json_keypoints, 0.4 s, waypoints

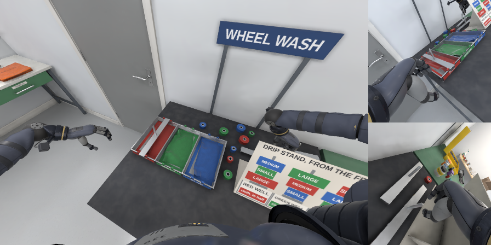R 365 -530 137, -19 -1 -98, -34 -94 7, 17, tips 14 24 124, 15 69 125, 7 43 74, -10 40 66, -22 39 60. L 503 342 167, -10 -34 -93, -50 83 -25, 60, tips 15 -9 124, 21 -84 125, 4 -84 125, -13 -84 122, -27 -86 109. Base. Head -8 50. Camera 126 -11 711, 64 -9 -77, -14 -99 0
{"right": {"points": [387.4, -529.8, 254.7, 371.3, -513.0, 135.5, 358.7, -548.0, 138.1], "thumb": [14.4, 24.1, 124.2], "index": [15.2, 69.3, 125.0], "middle": [6.7, 43.4, 74.3], "ring": [-9.9, 40.0, 65.6], "little": [-21.6, 38.6, 59.7]}, "left": {"points": [515.6, 383.3, 278.8, 483.1, 375.3, 156.8, 523.4, 309.1, 176.7], "thumb": [14.6, -9.0, 124.0], "index": [21.3, -84.2, 125.0], "middle": [4.3, -84.0, 125.2], "ring": [-12.7, -84.5, 121.7], "little": [-27.1, -86.4, 108.7]}, "base": [0.0, 0.0, 0.000], "head": [-0.138, 0.873]}

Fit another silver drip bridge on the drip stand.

{"right": {"points": [386.7, -530.7, 251.4, 370.4, -514.3, 132.2, 358.0, -548.9, 134.8], "thumb": [15.4, 25.1, 124.2], "index": [15.1, 69.8, 124.9], "middle": [6.7, 43.5, 74.5], "ring": [-10.0, 39.9, 65.7], "little": [-21.4, 38.6, 59.7]}, "left": {"points": [516.0, 383.6, 278.6, 483.6, 375.5, 156.6, 523.7, 309.6, 176.4], "thumb": [14.6, -9.1, 124.0], "index": [21.3, -84.3, 124.9], "middle": [4.4, -84.1, 125.2], "ring": [-12.6, -83.8, 121.7], "little": [-27.1, -85.6, 109.3]}, "base": [0.2, 0.0, 0.000]}
